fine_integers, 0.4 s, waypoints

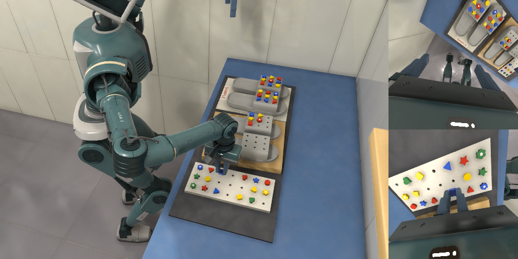R 383 -391 76, 0 1 -100, -89 46 0, 15. L 485 167 383, 0 0 -100, 0 -100 0, 110. Base. Camera 242 -1096 971, 5 71 -70, 100 -9 -1
38337,-39091,7641,-16338,26817,104,1535,48509,16736,38292,31408,23,-1,11000,0,0,0

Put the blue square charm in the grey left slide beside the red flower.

47929,-28060,13381,-17448,26207,42,1050,48532,16763,38285,31405,21,-3,11000,12,9,6
